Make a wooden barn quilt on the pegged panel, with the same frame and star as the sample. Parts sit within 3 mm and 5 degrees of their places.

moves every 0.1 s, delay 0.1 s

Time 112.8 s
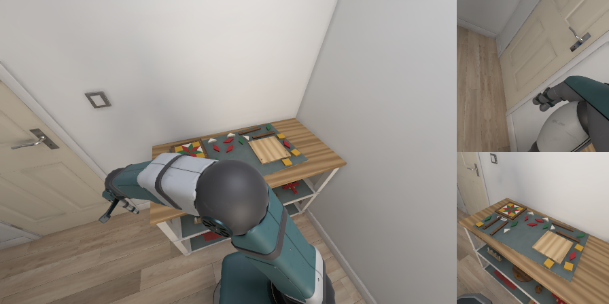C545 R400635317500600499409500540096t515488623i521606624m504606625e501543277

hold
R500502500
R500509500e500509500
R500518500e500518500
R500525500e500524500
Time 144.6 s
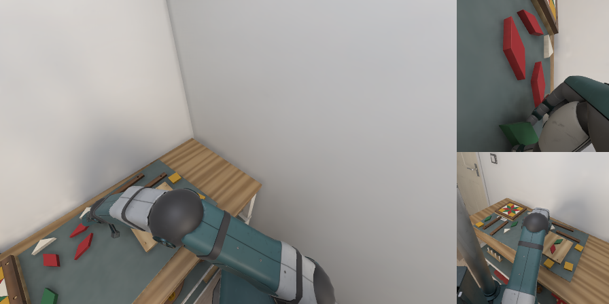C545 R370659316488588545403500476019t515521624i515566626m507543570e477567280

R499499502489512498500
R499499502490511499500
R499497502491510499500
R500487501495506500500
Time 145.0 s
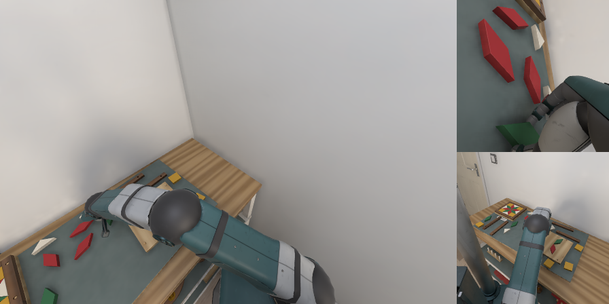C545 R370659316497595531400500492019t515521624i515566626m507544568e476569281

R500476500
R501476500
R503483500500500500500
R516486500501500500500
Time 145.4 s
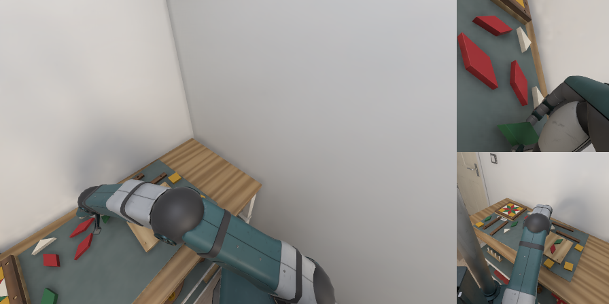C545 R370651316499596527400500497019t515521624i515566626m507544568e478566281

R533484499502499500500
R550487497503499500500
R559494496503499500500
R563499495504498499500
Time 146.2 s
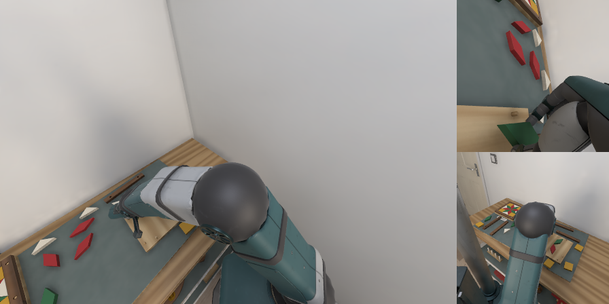C545 R408646313497594535400499494019t515521624i515566626m507544568e503541275

R544515493503499500500
R525512497
R510505499
hold
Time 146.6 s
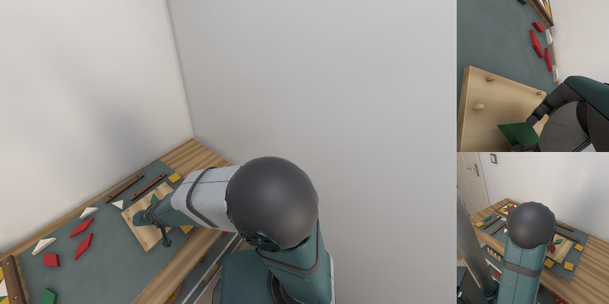C545 R426650311496592539400499492019t515520624i515566626m507544568e512536272

R500500501500500499500
hold
R500500500
hold
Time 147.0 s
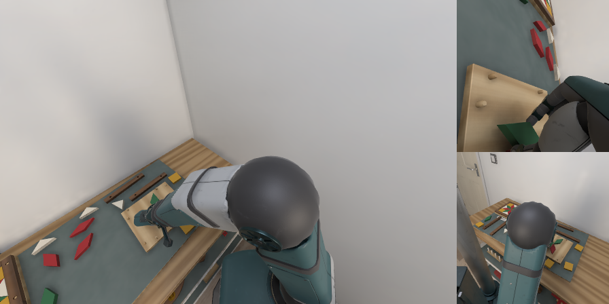C545 R426651311497592539400500492019t515520624i515566626m507544568e512536272

R498502500499501500500
R496504501
R497509501
R499511500
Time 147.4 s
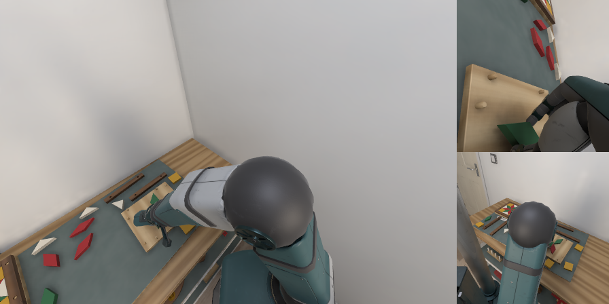C545 R425652311497592538400500493019t515520624i515566626m507544568e511537273

R500509500
R500506500
R501504501
hold
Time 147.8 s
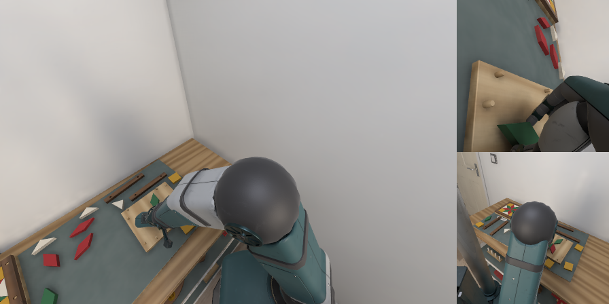C545 R425656311497592538400500493019t515520624i515566626m507544568e508538274

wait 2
Rt500503500i500498500
Rt500499500i500499500
Rt500498500i500502500
Rt500496500i500504500
Rt500491500i500513499m500500502
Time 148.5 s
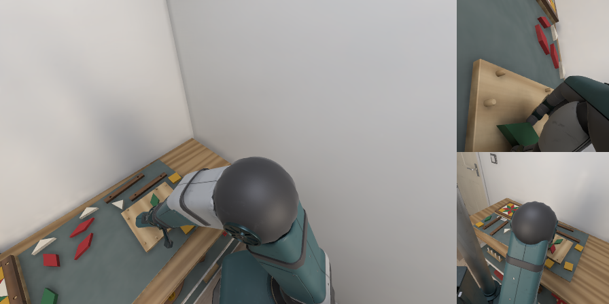C545 R426656311497592538400500493022t515519624i515567626m507543568e508538274

Rt500494500i500511499
Rt500499500m500500504
Ri500502500m500500504
R500495500
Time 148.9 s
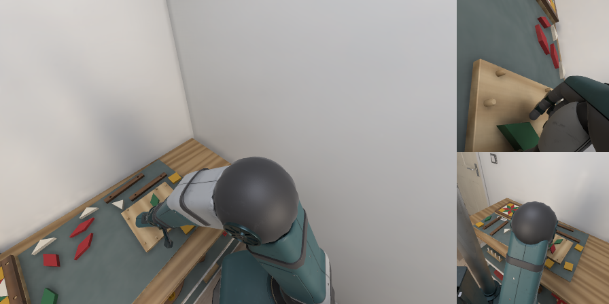C545 R426656311497592538400500493033t515513624i515578625m507543570e508538274

R500488500i500499500
R492481499498502500500
R477477498493505500500m500500501
R459480495488509500500
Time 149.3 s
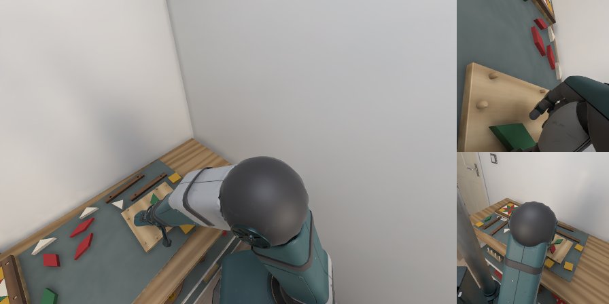C545 R423650311498593536400500495031t515515624i515578625m507543574e510537273

R446489492484513500500
R439496488483514501500
R437499484484514502500
R439499481485514504500
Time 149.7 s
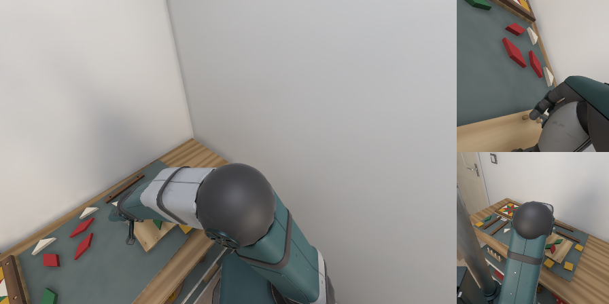C545 R404646307502598518401501511031t515515624i515578625m507543574e500543274

R440500478485514505500
R441502476486514505500
R442505474486514506500
R450513475488512506500
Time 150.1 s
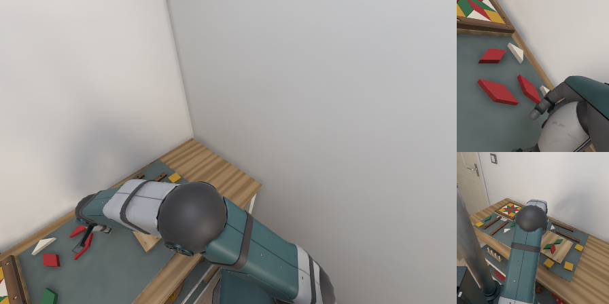C545 R379646298500600496405501530031t515515624i515578625m507543574e485555274

R463526479491509505500
R478527487494506504500
R490516493
hold
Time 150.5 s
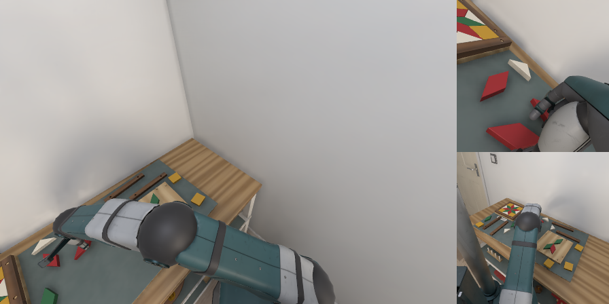C545 R363654289493598483410501543031t515515624i515578625m507543574e475568273

hold
R501500500500500500500
hold
hold
hold
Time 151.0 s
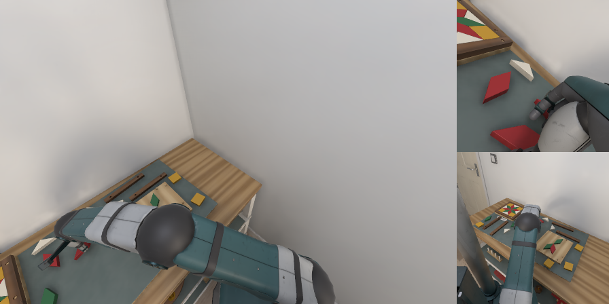C545 R363655289491598482410500544031t515515624i515578625m507543574e474569273

R500507501t500505500i500495500
R500513501
R500511501t500505500
Rt500504500i500496500
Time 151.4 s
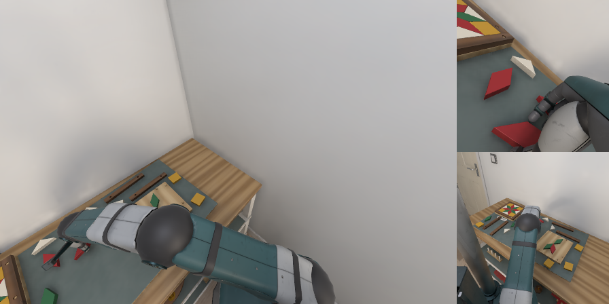C545 R363659289492598483410500544024t515519624i515574625m507543574e473570273

Rt500504500i500496500
Rt500504500i500496500
Rt500504500i500496500
Rt499500500i500499500
Rt500503499i501497499m500500499
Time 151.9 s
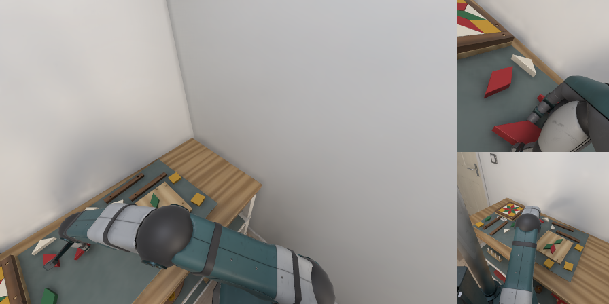C545 R362659289492598483410500544019t516523625i515570625m507543574e473570273

R500499500m500500497
R501489500t500505499i500496499
R503478501m500500497
R513470508500502500500m500500497
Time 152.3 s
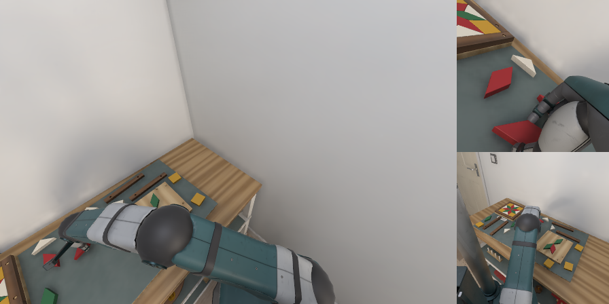C545 R363656289492598483410500544018t515523624i515570625m507543572e474568273

R527470516500504500500
R543479524500506500500m500500498
R555490528500507500500
R561497529499508500500
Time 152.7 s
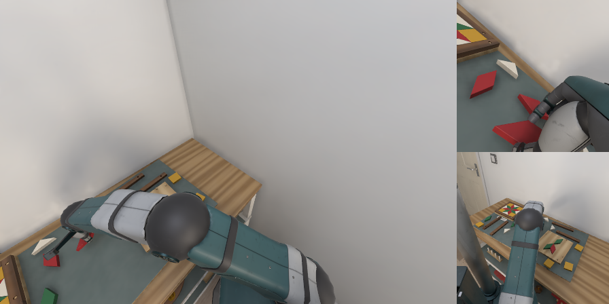C545 R373647295490598483412500548018t515524624i515570625m507543569e482558274

R563499528499509500500
R564501525499509499500
R564503522500508499500
R558509518500507499500
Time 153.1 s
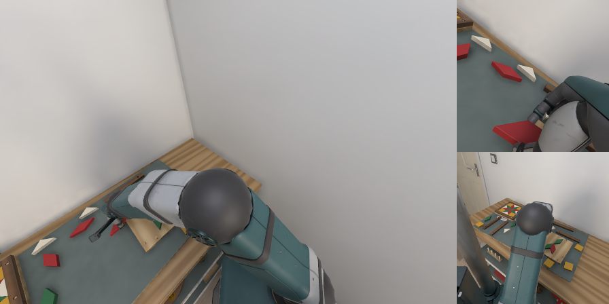C545 R398646306487598483419500558018t515524624i515570625m507543569e498545276

R548514514500506499500
R528512508500504499500
R511505504
hold
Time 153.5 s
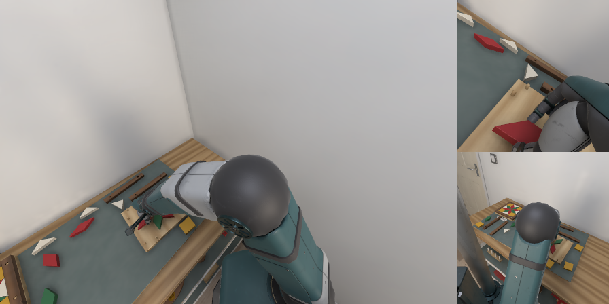C545 R417650311486598484424500565018t515524624i515570625m507543569e507540276

R500500501
hold
hold
R500507500
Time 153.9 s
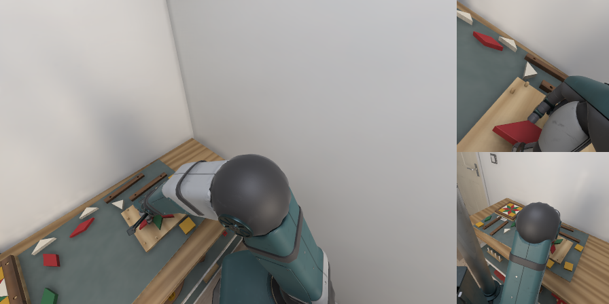C545 R417651312487598484424500565018t515524624i515570625m507543569e507540276

R499514500
R499514500
R500508500
R502503500
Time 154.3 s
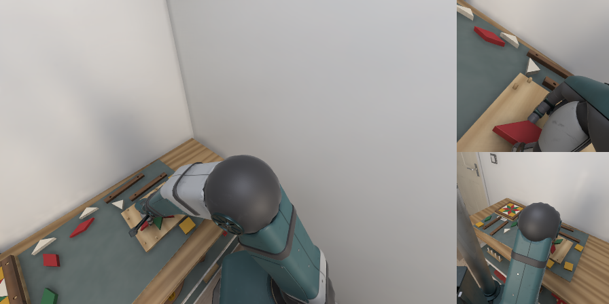C545 R417655312487598484424500565018t515524624i515570625m507543569e504541277

hold
hold
hold
Rt500502500i500498500
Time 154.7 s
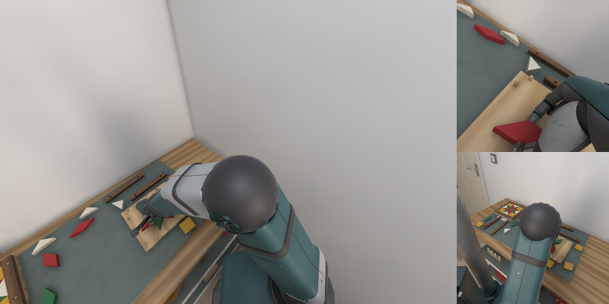C545 R417656312487598484424500565018t515524624i515570625m507543569e504541278

Rt501500500i500499500
Rt500498500i500502500
Rt500496500i500504500
Rt500493500i500507500m500500501
Rm500500503
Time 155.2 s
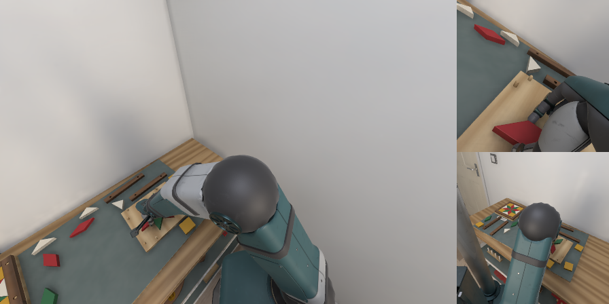C545 R417655312487598484424500565022t515521624i515573625m507543569e504541278

Rm500500504
Ri500502500m499500504
hold
Rm500500502
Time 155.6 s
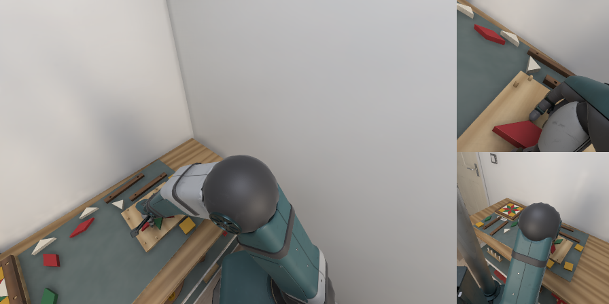C545 R417655312487598484424500565030t515516624i515577625m507543572e504541278

R501496500m500500501
R501489500
R493481495501496499500
R479476487504490497500
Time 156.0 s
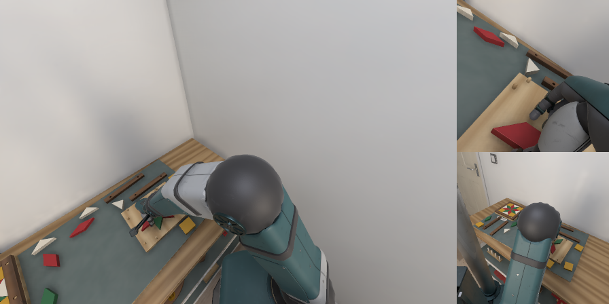C545 R416651311487598485423500564030t515516624i515578625m506543574e506540276

R464481477507482495500
R453489467509477495500
R449497460510474495500
R449499455511473496500
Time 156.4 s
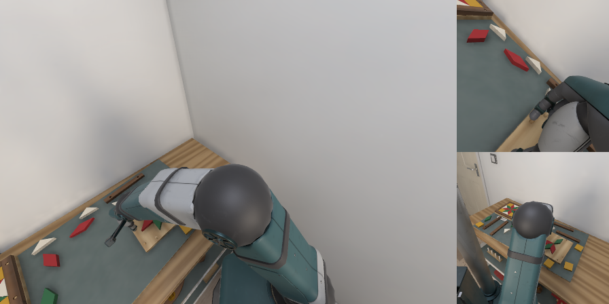C545 R402646302497600492409500542030t515516624i515578625m506543574e501542274

R451500452511473497500
R453500450511473499500
R456500448512474500500
R459500446511474501500
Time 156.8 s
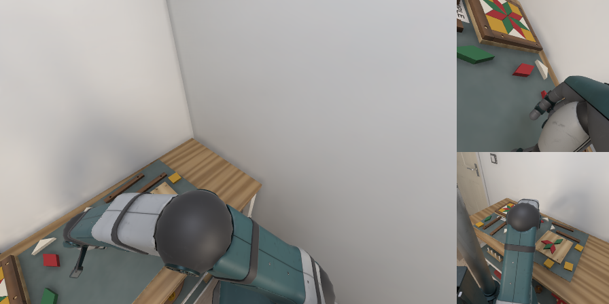C545 R381646281500599511400500500030t515516624i515578625m506543574e487552267

R462501444511475502500
R464502442511475503500
R469507446511477504500
R475516454509481504500
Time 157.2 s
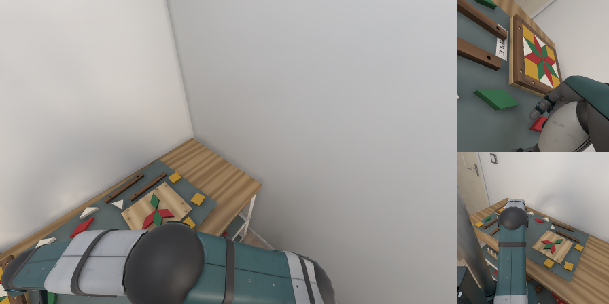C545 R367646262493597524405501469030t515516624i515578625m506543574e480559261

R484522468506488503500
R493521484502494502500
R499514495
R501506499500500501500
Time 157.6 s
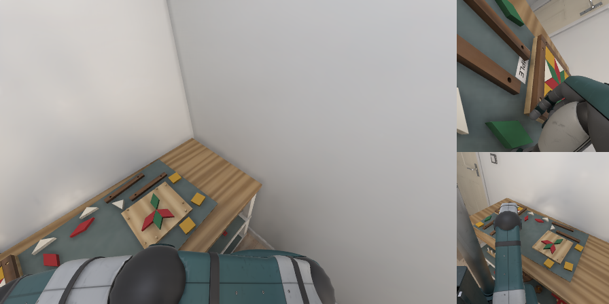C545 R361654251486594530410501455030t515516624i515578625m506543574e474567255

R500502499
hold
hold
hold
R501506500t500505500i500495500
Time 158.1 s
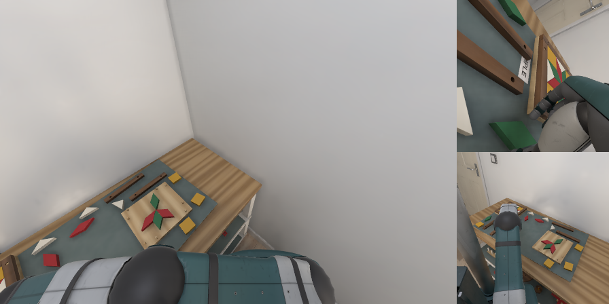C545 R361655251485594530411500455030t515516624i515578625m506543574e473568255

R501512500499501499500
R501511500t500505500
Rt500504500i500496500
R500500500t500504500i500496500
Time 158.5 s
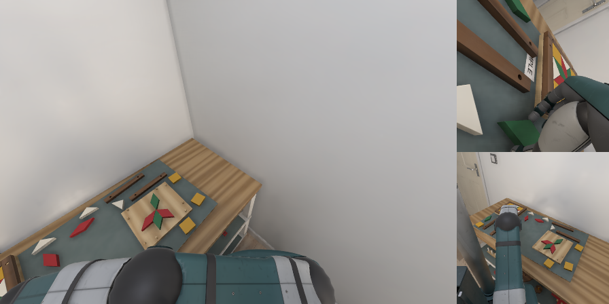C545 R361659251486595529410500456023t515520624i515574625m506543574e472569255

Rt500504500i500496500
Rt500504500i500496500
Rt499500500i500496500
Rt500502499i501498499
R500500500499501500500t500504499i501497499m500500498
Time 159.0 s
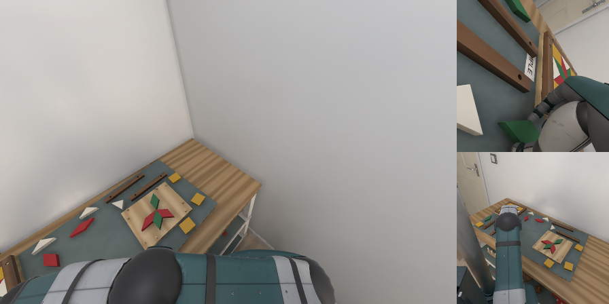C545 R361659251486595529410500456019t515523625i515570625m506543574e472569255

R500499501496505499500t500506499i500497499m500500497
R499499502492510497500m500500497
R499500502490513496500i500496500m500500497
R499500502489515496500m500500497
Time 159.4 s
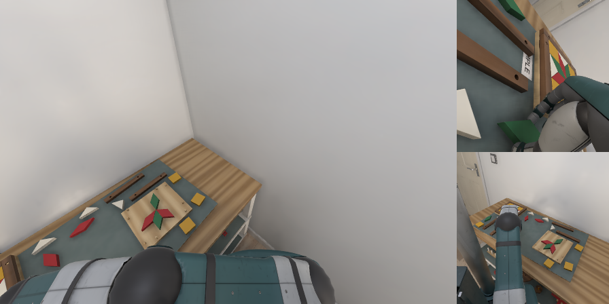C545 R361659251491597523406500465018t515524624i515570625m506543571e471571256

R499500502489515497500t501503500
R500500502489515498500
R500500502489516499500
R500500502489516499500
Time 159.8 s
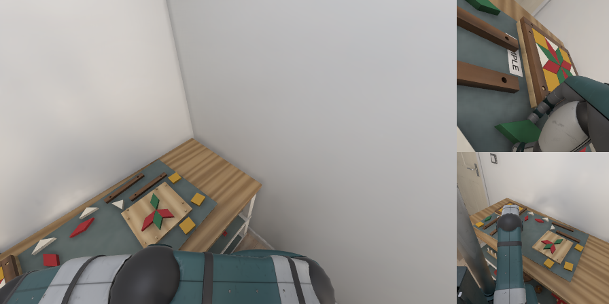C545 R361659251499600508401500486018t515524625i515570625m506543568e471571257

R500500503489516500500
R500500503489516500500
R501500502489515501500
R501500502489515502500
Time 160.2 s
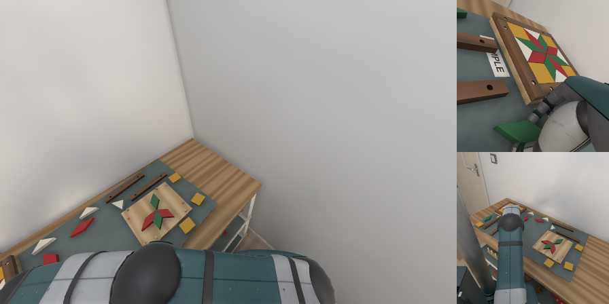C545 R361659251500600494400500506018t515524625i515570625m506543568e471571257

R501500502489514502500
R501498502490513502500
R501486501494508501500
R501474500
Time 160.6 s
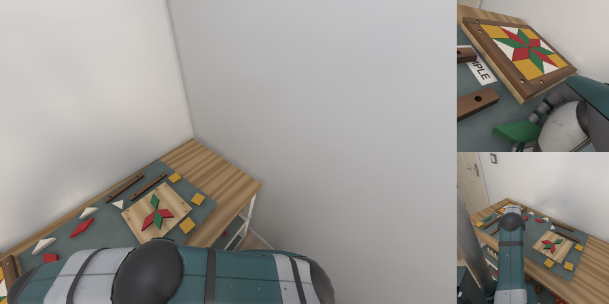C545 R361659252494597478404500528018t516524625i515570625m506543568e473568258

R500474500
R500483500
R500486500
R500485500
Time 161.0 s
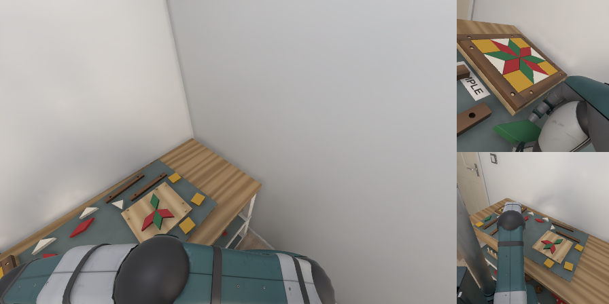C545 R361650252494597478404500529018t516524625i515570625m506543568e475565258

R500489500
hold
R500499500
hold
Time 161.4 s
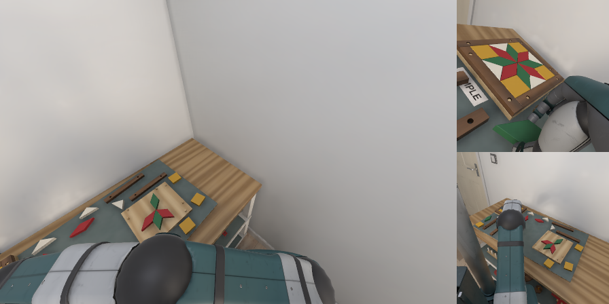C545 R361646252494597478404500529018t516524625i515570625m506543568e476564258

hold
hold
B499500497
B494500490
